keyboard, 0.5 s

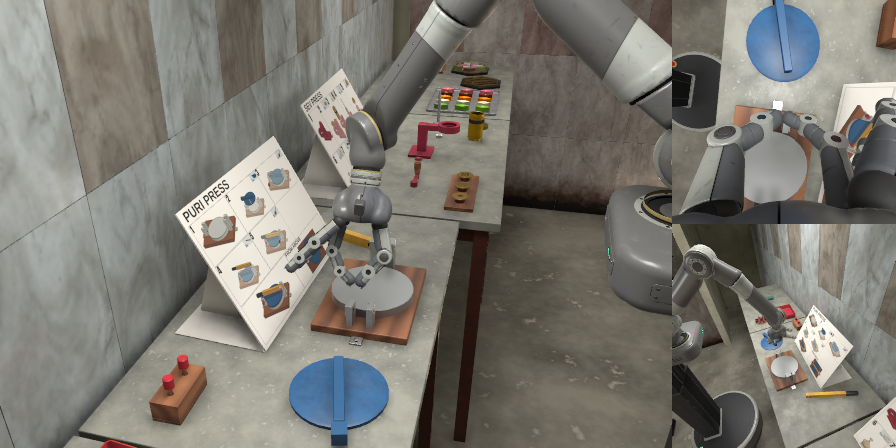R 26 638 1015, -12 91 -39, -98 -5 18, 0, tips 0 -14 174, 30 119 162, 0 8 175, -30 119 162. Base. Camera 784, -1 46 89, 100 1 0

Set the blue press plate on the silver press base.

> f2 s3 z14 thumb 0 -9 1 index 0 1 -1 middle 0 11 2 ring 0 1 -1
